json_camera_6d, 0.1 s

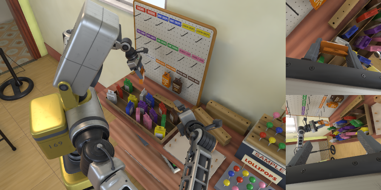R 157 80 837, -11 -28 95, 45 84 30, 110. L -4 -127 1278, 42 71 57, -21 69 -69, 55. Base. Camera 1002, -1 -71 -70
{"right": {"position": [0.157, 0.080, 0.837], "rotation": [0.887, -0.460, -0.037, 0.449, 0.843, 0.295], "gripper": 0.110}, "left": {"position": [-0.004, -0.127, 1.278], "rotation": [0.881, -0.171, -0.441, -0.214, 0.687, -0.694], "gripper": 0.055}, "base": [0.000, 0.000, 0.000]}

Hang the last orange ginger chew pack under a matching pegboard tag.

{"right": {"position": [0.157, 0.080, 0.837], "rotation": [0.887, -0.460, -0.036, 0.449, 0.843, 0.296], "gripper": 0.110}, "left": {"position": [0.020, -0.137, 1.303], "rotation": [0.888, -0.419, -0.190, 0.176, 0.691, -0.701], "gripper": 0.051}, "base": [0.000, 0.000, 0.000]}
